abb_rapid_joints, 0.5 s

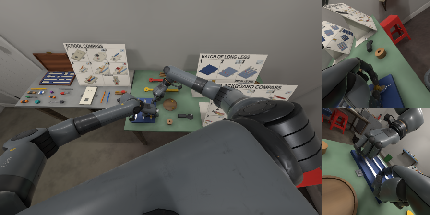R joints 28 41 -37 76 96 -72 -85, 516 -181 20, -2 15 -99, -13 98 15, 0, tips 35 77 94, 30 110 120, 6 40 65, -13 38 59. L joints 51 30 -83 96 77 -42 -36, 410 -84 22, 1 1 -100, 24 97 1, 3, tips 17 -32 107, 25 -57 109, 6 -45 65, -13 -42 58. Torso joints 739. Base. Head -24 61. Camera 109 -26 696, 44 -19 -88, -40 -92 0
T_ROB_R: MoveAbsJ [27.7,40.6,-36.6,76.2,95.8,-71.8,-85.0], vmax, fine, tool0;
T_ROB_R: g_MoveTo 0.0;
T_ROB_R: Set_thumb [35.0,77.2,94.1];
T_ROB_R: Set_index [29.5,110.2,120.5];
T_ROB_R: Set_middle [5.6,40.2,64.9];
T_ROB_R: Set_ring [-13.0,37.8,59.5];
T_ROB_L: MoveAbsJ [51.4,30.1,-83.4,95.5,76.6,-41.7,-36.2], vmax, fine, tool0;
T_ROB_L: g_MoveTo 2.6;
T_ROB_L: Set_thumb [17.0,-31.6,107.2];
T_ROB_L: Set_index [24.8,-56.8,109.2];
T_ROB_L: Set_middle [5.6,-44.6,64.7];
T_ROB_L: Set_ring [-13.5,-42.4,57.7];
Set_torso [739.3];
Set_base [0.0,0.0,0.0];
Set_head [-23.7,61.5];

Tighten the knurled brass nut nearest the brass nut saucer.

T_ROB_R: MoveAbsJ [27.7,40.6,-36.9,76.2,95.2,-71.5,-84.8], vmax, fine, tool0;
T_ROB_R: Set_thumb [35.0,77.0,94.3];
T_ROB_R: Set_index [29.5,105.7,121.7];
T_ROB_R: Set_middle [5.6,39.6,65.0];
T_ROB_R: Set_ring [-12.8,37.8,59.4];
T_ROB_L: MoveAbsJ [57.6,17.9,-80.3,77.1,99.6,-65.3,-82.9], vmax, fine, tool0;
T_ROB_L: g_MoveTo 0.0;
T_ROB_L: Set_thumb [18.0,-38.0,105.3];
T_ROB_L: Set_index [24.8,-50.3,105.4];
T_ROB_L: Set_middle [5.6,-45.0,63.5];
T_ROB_L: Set_ring [-13.4,-42.7,57.0];
Set_base [0.0,0.1,0.0];
